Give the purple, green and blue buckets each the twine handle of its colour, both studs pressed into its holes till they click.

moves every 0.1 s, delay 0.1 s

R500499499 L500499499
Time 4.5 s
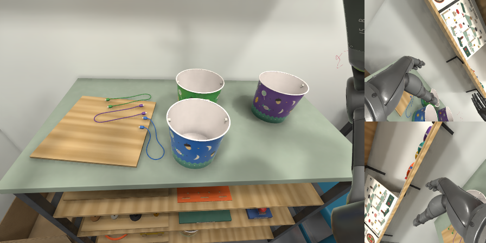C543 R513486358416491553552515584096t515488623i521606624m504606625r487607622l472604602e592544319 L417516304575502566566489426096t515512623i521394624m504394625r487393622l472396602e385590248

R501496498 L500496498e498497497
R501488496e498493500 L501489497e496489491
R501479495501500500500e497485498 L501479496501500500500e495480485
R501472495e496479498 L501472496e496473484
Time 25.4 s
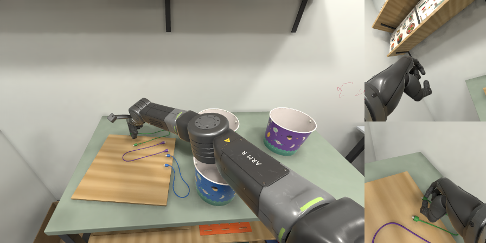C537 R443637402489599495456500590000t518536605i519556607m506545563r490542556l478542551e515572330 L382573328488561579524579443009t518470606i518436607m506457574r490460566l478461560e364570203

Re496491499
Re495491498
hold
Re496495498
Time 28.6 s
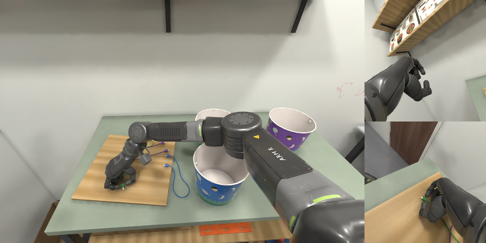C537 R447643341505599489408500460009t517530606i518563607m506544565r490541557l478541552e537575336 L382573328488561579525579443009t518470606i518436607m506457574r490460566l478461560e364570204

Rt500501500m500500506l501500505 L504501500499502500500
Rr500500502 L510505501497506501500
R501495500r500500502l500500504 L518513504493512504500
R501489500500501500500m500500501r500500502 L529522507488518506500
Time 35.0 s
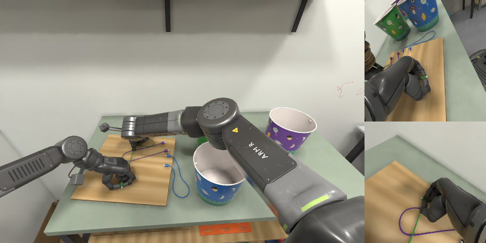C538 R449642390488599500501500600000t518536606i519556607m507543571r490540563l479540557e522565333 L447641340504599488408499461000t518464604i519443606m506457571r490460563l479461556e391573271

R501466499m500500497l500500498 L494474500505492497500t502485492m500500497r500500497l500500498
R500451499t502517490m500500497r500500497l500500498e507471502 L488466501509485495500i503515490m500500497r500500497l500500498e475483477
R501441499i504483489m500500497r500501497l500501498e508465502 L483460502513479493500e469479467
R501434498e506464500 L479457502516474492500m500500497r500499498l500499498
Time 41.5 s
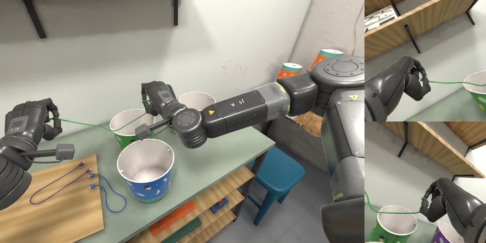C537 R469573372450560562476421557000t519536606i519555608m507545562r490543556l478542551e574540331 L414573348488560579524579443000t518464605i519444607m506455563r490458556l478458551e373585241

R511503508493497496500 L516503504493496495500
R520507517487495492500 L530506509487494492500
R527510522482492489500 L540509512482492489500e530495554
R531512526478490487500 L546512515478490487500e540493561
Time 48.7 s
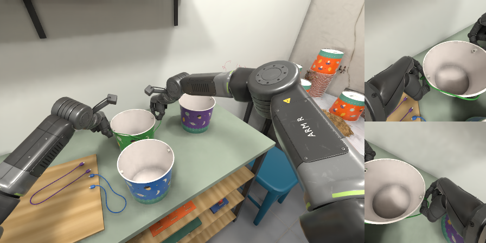C538 R471613404481598489448499585000t519536606i519556608m507545562r490543556l478542551e548545336 L431613379527595515546501411000t517463606i518443608m506455563r490457556l478458551e404588277

R500500498 L499500498
L497500496
L495499496
L495497496
L495496496
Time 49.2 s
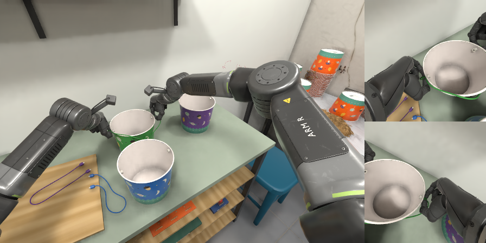C538 R470613403481598489447499585000t519536606i519555608m507545562r490543556l478542551e547544336 L431613378527595515546501411000t517463606i519444608m506455563r490457556l478458551e404588276

hold
hold
L500499499
Rt500518489i504483488r500501500
hold
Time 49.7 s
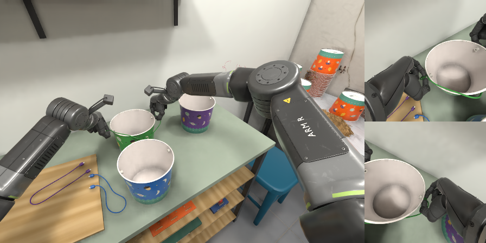C538 R470613403481598489448499585000t519536606i519555608m507545562r490543556l478542551e548544336 L429612377527595515546501411000t517463606i519444608m506455563r490457556l478458551e403588275

hold
hold
hold
L502498499
L505497498
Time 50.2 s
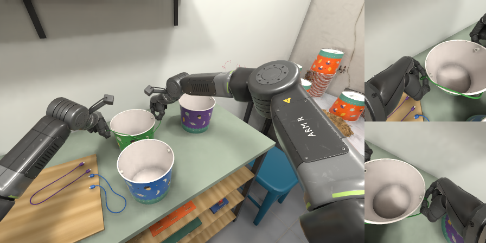C538 R471613403481598489448499585000t518536606i519556608m507545562r490543556l478542551e548544336 L429612377527595515546501411000t517464606i519444608m506455563r490457556l478458551e403588275

L507497499t503483490i504517489
L506498500
L504498501
L504498500
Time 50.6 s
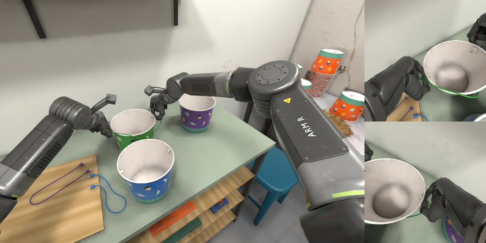C538 R471613404481598489448500585000t518536606i519556608m507545562r490543556l478542551e548545336 L431612377527595514546501411000t517464606i519444608m506455563r490457556l478458551e404588276

L503500500
hold
L502502500
L502502501
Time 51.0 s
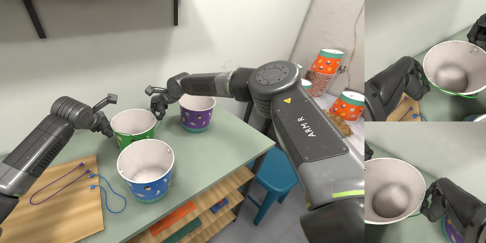C538 R471614404481598489448500585000t518536606i519556608m507545562r490543556l478542551e548545336 L432612378527595515546501411000t517464606i519444608m506455563r490457556l478458551e404588276

hold
L502500500
hold
hold
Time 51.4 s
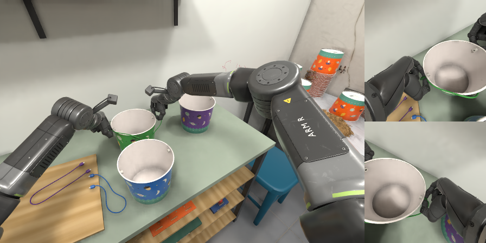C538 R471614404481598489448500585000t518536606i519556608m507545562r490543556l478542551e548545336 L432613378527595515546501411000t517464606i519444608m506455563r490457556l478458551e404588276

R499499498 L501500499
L499500498
L498500496
R500499499 L496499496
L495497496
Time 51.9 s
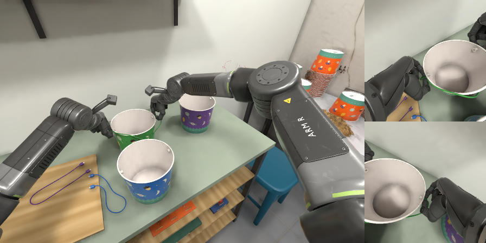C538 R471614404481598489448500585000t518536606i519556608m507545562r490543556l478542551e548545336 L431613378527595515546501411000t517464606i519444608m506455563r490457556l478458551e404588276

Rt502516491i504484489 L496497497
Rt501511494i502488492 L498497498
Rt501508496i502491495
hold
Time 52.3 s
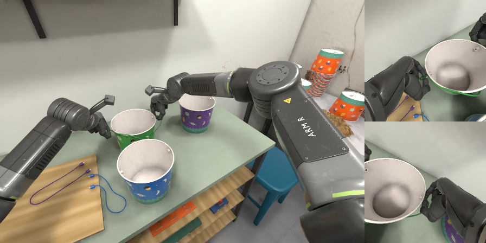C538 R471614404481598489448500585000t518536606i519556608m507545562r490543556l478542551e548545336 L430613377527595515546501411000t517464606i519444608m506455563r490457556l478458551e403588275

hold
hold
hold
L500498501
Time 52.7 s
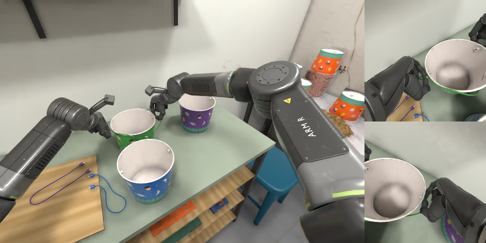C538 R471614404481598489448500585000t518535606i519556609m507545562r490543556l478542551e548545336 L430612377527595515546501411000t517464606i519444608m506455563r490457556l478458551e403588275

L501498502
L502498502
L502499501
L502499500
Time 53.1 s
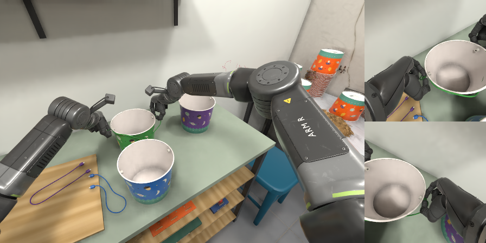C538 R471614404481598489448500585000t518535606i519556609m507545562r490543556l478542551e548545336 L430612378527595514546501411000t517464606i519444608m506455563r490457556l478458551e404588276

hold
L500500499
L500501500
L500502500
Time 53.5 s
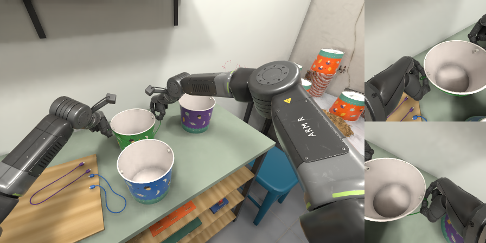C538 R471614404481598489448500585000t518535606i519556609m507545562r490543556l478542551e548545336 L431612378527595515546501411000t517464606i519444608m506455563r490457556l478458551e404588276

hold
L499501499
hold
hold
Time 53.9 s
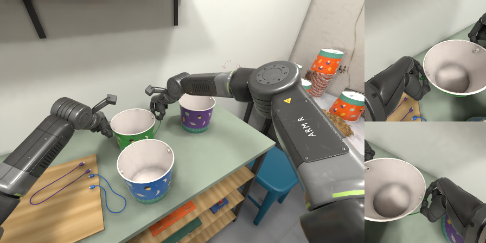C538 R471614404481598489448500585000t518535606i519556609m507545562r490543556l478542551e548545336 L431613379527595515546501411000t518464606i519444608m506455563r490457556l478458551e404588276

hold
L498498498
L496499497
L495498496
L495497495
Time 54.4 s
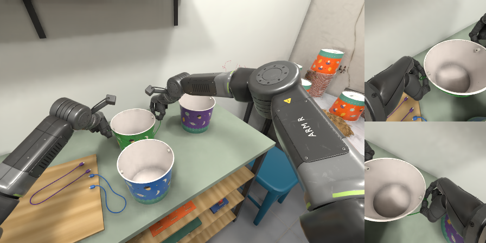C538 R471614404481598489448500585000t518535606i519556609m507545562r490543556l478542551e548545336 L430613378527595515546501411000t518464606i519444608m506455563r490457556l478458551e404588276

L495496496
L496496497
Rt502509496
L499497498
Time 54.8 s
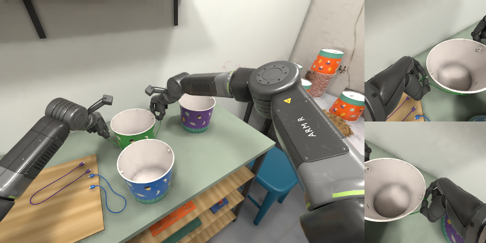C538 R471614404481598489448500585000t518535606i519556609m507545562r490543556l478542551e548545336 L428613377527595515546501411000t518464606i519444608m506455563r490457556l478458551e403588275

hold
hold
hold
L501499501500498500500
L502500502500496500500
